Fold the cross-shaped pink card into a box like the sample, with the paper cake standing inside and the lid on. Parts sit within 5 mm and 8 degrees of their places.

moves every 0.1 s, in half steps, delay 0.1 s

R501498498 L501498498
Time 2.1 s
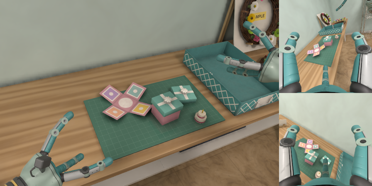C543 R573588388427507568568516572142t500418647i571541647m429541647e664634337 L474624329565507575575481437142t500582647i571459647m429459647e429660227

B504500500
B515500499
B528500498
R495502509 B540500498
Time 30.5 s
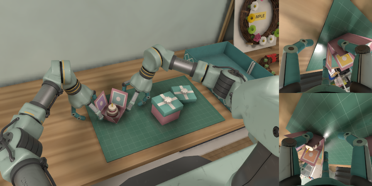C543 R502677420465593488571519432077t500453647i540523647m460523647e586625394 L464677403535593511517482597076t500546646i540477646m460477646e432631327

R513498499501488498500i503502500 L491498493499488502500
R516498502501490496500t500495500i504503500m496502500 L486498492499490504500t500505500i504498500m496498500
R524496504504494495500i503502500 L478498490
R525496507 L478496490499498504500
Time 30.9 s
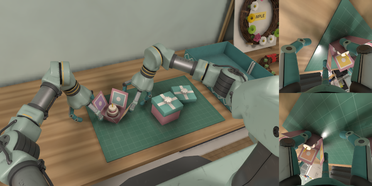C543 R504677420467593486576518438087t500448647i544526647m456526647e586624394 L463677403533593513510482598086t500551646i544474646m456474646e431632326

L486496492
R508498500
hold
hold
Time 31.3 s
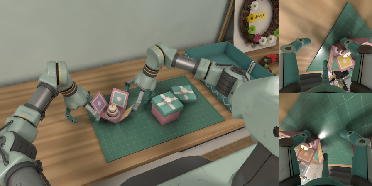C543 R507677422468594487577518439091t500446647i546527647m454527647e587623394 L460677401532594513509483598090t500553646i546473646m454473646e429631324

hold
R512482501t500504500i497498500m503498500
R523466506t500512500i490494500m510494500
R530440510
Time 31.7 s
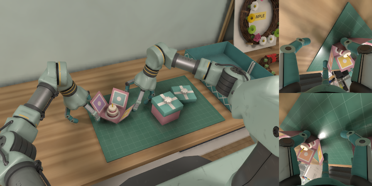C543 R507676422468594487577517439090t500446647i546527647m454526647e588623394 L460677401531594513509483598090t500553646i546473646m454473646e429631324

R532426511501500498500t500512500i490494500m510494500
R553426519502500492500t500512500i489494500m511494500
R579440528506498487500t500505500i496497500m504498500
R606462537509498482500t500504499i494497499m506497499
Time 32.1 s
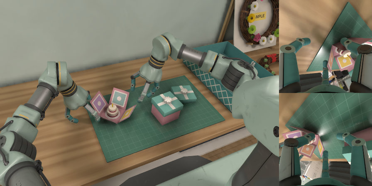C543 R513666424470594487577517439063t500461647i534520647m466520647e592616395 L460677401531594513509483598090t500553646i546473646m454473646e429631324

R619480541512498480500t500504500i497498500e553474496
R627494543510498478500t500503499i497498499m503498499e551476495
R627498543510498478500t500504499i496498499m504497499e548478492
R627500545511498476500t500501500i499499500m501499500e546478492
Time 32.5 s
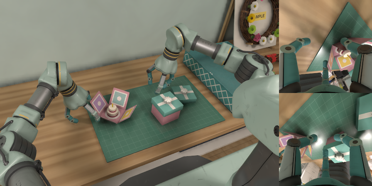C543 R532662432480598493579512441051t500467647i529517647m471517646e602609395 L460677401531594513509483598090t500553646i546473646m454473646e429631324

R625496545513498477500t500503499i496498499m503498499
R621504544513498477500t500501501i499500501m500500501
R612512539512498478500t500502500i497498500m503498500
R578526526t500498501i501500501m499501501
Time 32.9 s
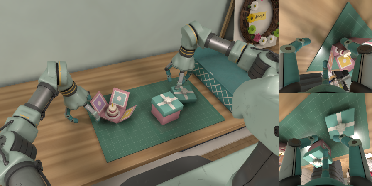C543 R553662440493600499581505442045t500469646i526515646m473515646e611606393 L460677401531594513509483598090t500553646i546473646m454473646e429631324

R544536514505500491500t500499500
R516530502m499501500
hold
R499504498
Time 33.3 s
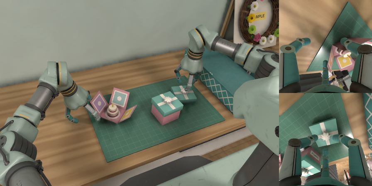C543 R564667444499600502582502442046t500469646i527515647m473516646e614607392 L460677401531594513509483598090t500553646i546473646m454473646e429631324

hold
hold
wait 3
R497496495
hold
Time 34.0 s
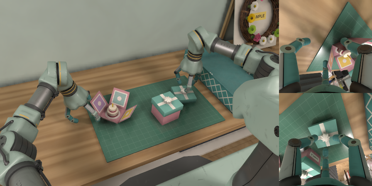C543 R564669444500600503582502442046t500469646i527515647m473516646e614607392 L460677402531594513509483598091t500553646i546473646m454473646e429631324

hold
hold
R499516498t500504500i497499500m503498500
R501536498t500503499i496498498m503498499
R501546496t500502500i497499500m502499500
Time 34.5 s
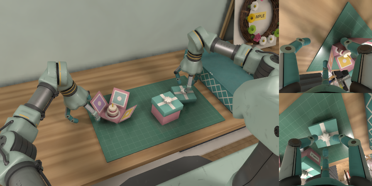C543 R563669444500600503582502442045t500469646i527515647m473516646e614608392 L460677401531594513509483598091t500553646i546473646m454473646e429631324

R501542496t500502500i496498499m502498500
R499526498t500505499i493496498m506496498
Rt500501500i499499500m501499500
R499502498i502501501m499501501
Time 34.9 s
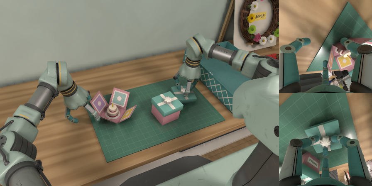C543 R564677444500600502582502442037t500473646i522513646m477513646e614612392 L460677402531594513509483598091t500553646i546473646m454473646e429631324

Rt500502501i500500502m501500502
Ri498499501
Rt500504500i496498500m503498500
Rt500505500i495497500m504498500
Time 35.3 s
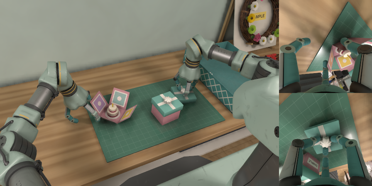C543 R563677444500600503582502442032t500476646i521512647m479512647e614612392 L460677401531594513509483598091t500553646i546473646m454473646e429631324

Ri498499500m504497500
Rt500499500i500500499m504498500
Rt500502499i497498498m501499499
Rt500505498i492495497m505497498
Rt500508497i489494496m507496496
Ri490494496
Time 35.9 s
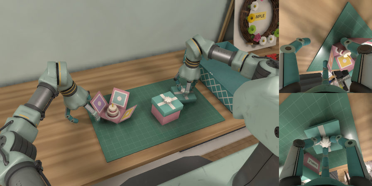C543 R564677444500600502582502442028t500478647i519511646m481511646e614612392 L460677401531594513509483598091t500553646i546473646m454473646e429631324

hold
Ri492494496m507496497
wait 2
R501474496
R501446496
R499408498
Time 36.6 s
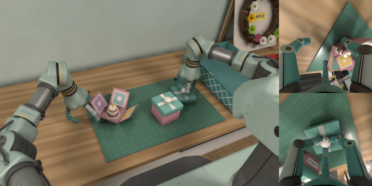C543 R564676444500600502582502442027t500478646i518511646m482510646e614612392 L460677402531594513509483598091t500553646i546473646m454473646e429631324

R499382498
R497364497
R491362493499502502500
R460388481493512509500
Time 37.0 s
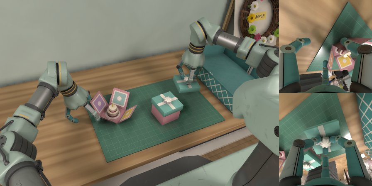C543 R564660444500600503582502442027t500478646i518511646m482510646e614602392 L460677401531594513509483598091t500553646i546473646m454473646e429631324

R424424467488522515500
R394462456484530520500
R379488450483534524500
R374502447480536526500
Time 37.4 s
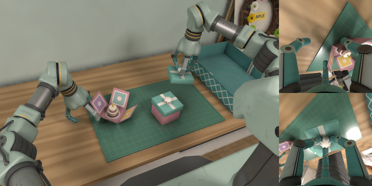C543 R551645439491600497574505432027t500478646i518511646m482510646e609595393 L460677401531594513509483598091t500553646i546473646m454473646e429631324

R370504444480536526500
R370506444480538526500
R370506444482538526500e445560512
R372508444482538528500
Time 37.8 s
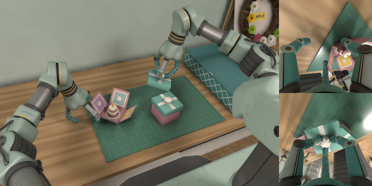C543 R529646430475596490557506418027t500478646i518511646m482510646e601601395 L460677401531594513509483598091t500553646i546473646m454473646e429631324

R377510448482536526500
R400520456483528522500
R428534468489522516500
R460544481
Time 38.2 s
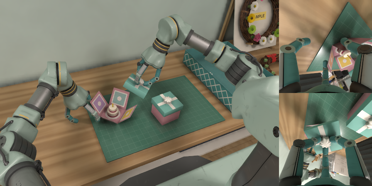C543 R509648422460591486539504408027t500478646i518511646m482510646e593611396 L460677401531594513509483598091t500553646i546473646m454473646e429631324

R482546491496506505500
R495532495
R501518496
hold
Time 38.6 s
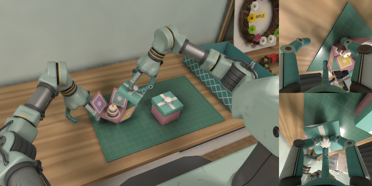C543 R505655420457589486535503407027t500478646i518511646m482510646e591618395 L460677401531594513509483598091t500553646i546473646m454473646e429631324

hold
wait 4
R502498499
Rt500507497
hold
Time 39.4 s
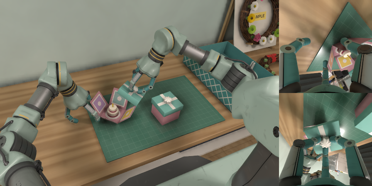C543 R505656420457589486536503407027t500478646i518511646m482510646e592619395 L460677401531594513509483598091t500553646i546473646m454473646e429631324

Ri493493496
hold
hold
R501508496 L501496496499500502500t500507500i506496500m494496500
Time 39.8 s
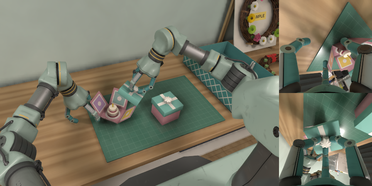C543 R506656420457589486535503407027t500478646i519510646m482511646e592619395 L460677401531594513509483598091t500553646i546473646m454473646e429631324

R501520496501498498500 L501494496499500504500
R499528496 L502492499498500506500m495497500
R497528495 L502490499498502506500
R493518494 L502492499498502506500i501500500
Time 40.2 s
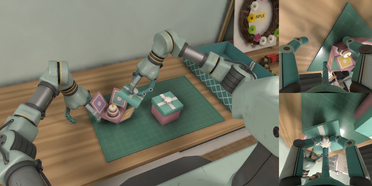C543 R506660420457589486536502407027t500478646i519510646m482511646e592620395 L460676401529595513510484598103t500560646i551470646m449470646e429630325

R489510493 L502492499t500498500i498501500m502501500
R486500492 L504494499
R488496492 L506494500501500498500t500495500i496502500m504502500
R488492492 L508494500501500496500t500496501i496503501m504503501
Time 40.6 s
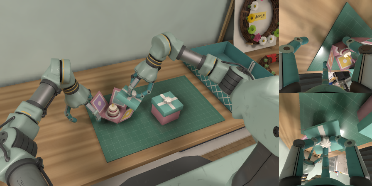C543 R504662419457589486536502407027t500478646i519510646m482511646e590622395 L460675402528595512511485598101t500559646i550471646m450471646e430629326

R489490495i492494497m506495498 L510494501502500494500t500498500i497502500m503502500
R489490493 L510494501502500494500t500498500i497502500m503502500
R489490493 L510494501504500495500t500498500i496502500m504502500
R489492493498498499500 L510494501504498495500t500497500
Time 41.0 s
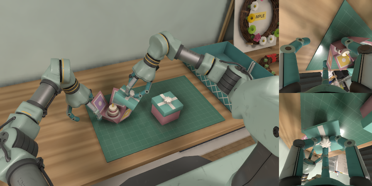C543 R502661419457589486536502407027t500478646i519510647m482510646e589621395 L461675402530595512510484598093t500555646i547473647m453473647e430629326

R489492495 L510494501504498495500t500497500i496503500m504503500
R489492495 L508496500502498494500t500496500i497502500m503502500
R489492493 L508496502502500494500t500495500i496503500m504503500
R488492492 L510496503502500494500t500495500
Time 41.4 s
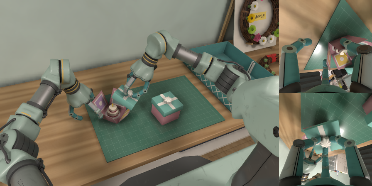C543 R500660418458589484537501407027t500478646i519510647m482510646e587621395 L463674403533593514509482598084t500552646i543475647m457475647e431631326

R488492492 L510496501504502495500t500495500i496502500m504503500
R487492494 L510498501504502495500t500495500i496502500m504502500
R487492494 L510498501504500495500t500495500i496502500m504502500
R486492492 L508498500502500492500t500495500i496502500m504502500
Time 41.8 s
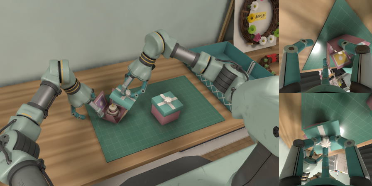C543 R498659417458589484537501407027t500478646i519510647m482510646e585620395 L465674404536592515509480598073t500545646i538478647m462478647e431631326

R484492491498500499500 L510498501502500492500t500499500
R484492491 L508498500502500492500t500497500i495503499m505503499
R484490491 L510498501504500493500t500497500i495503499m505503499
R484490491 L508498502504500493500t500496500
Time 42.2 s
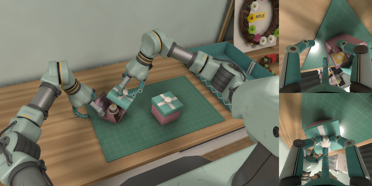C543 R495658416458589484537500407027t500478646i519510647m482510646e582619395 L466674404540590516508479597064t500542646i534480646m466480646e431633326

R484490491 L510496501504500493500t500496500i496502500m504502500
R484490491 L510496501504498493500t500496500i497502500m503502500
R486490492 L510496501504498493500i497502500m503502500
R488492492 L508498502504498493500t500497500i497502500m503502500
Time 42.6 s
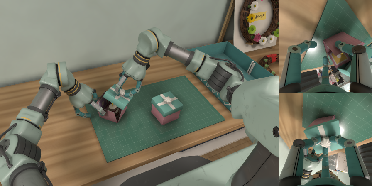C543 R492657415458589484537500407027t500478646i519510647m482510646e580618395 L468674405544588519506476597054t500537646i530483646m470483646e431634325

R488492492 L508498502502500492500t500497499i497502499m503502499
R486494492 L510496501502500492500t500497499i497502499m503502499
R486494492 L510496501502500492500t500497500m503502500
L506496500504498495500t500498500i498501500
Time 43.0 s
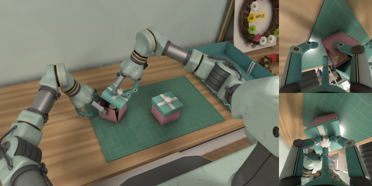C543 R490656414458589484537500407027t500478646i519510647m482510646e577618395 L469674406548586520505475597047t500533646i527485645m474484645e432636325

L504498499
Rm507495496 Lt500498500i498501501m502501500
Li498501500
Lt500498500i498501500m502502499
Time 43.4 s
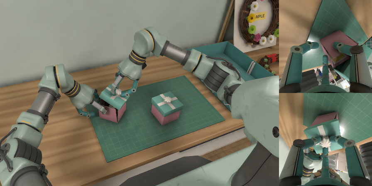C543 R489656414458589484537500407027t500478646i519510647m482510646e576618394 L470674406549584522504473596043t500531646i525486646m476485646e432637324

Lt500498500i498501500m502502500
Lt500498500i498501500
Lt500498500m502501500
Lt500498500i498501500m502501500
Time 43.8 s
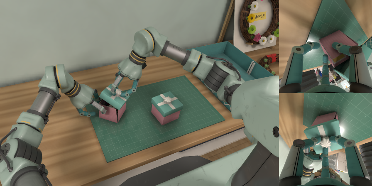C543 R489656414458589484537500407027t500478646i519510647m482510646e576618394 L470674406549584522504473596038t500529646i523487645m477487646e432637324

Lt500498500i498501500
R497498497501500496500 Lt500498500m502502500
R493498496503500490500 Lt500498500i498501500
R488496492507500483500 Li499500500m501501500
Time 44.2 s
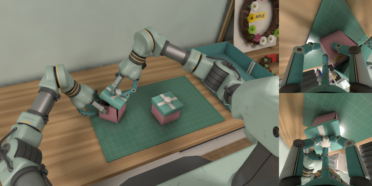C543 R489656414459590484537500407027t500478646i519510647m482510646e576618394 L470674406549584522504473596035t500527646i521488645m479487646e432637324

R484496489508502477500 Li501500500m500501500
R480496488509502474500 Li502499500m499500500
R482498491510502472500 Lm498500500
R484500491509500474500 L501500498t500501500
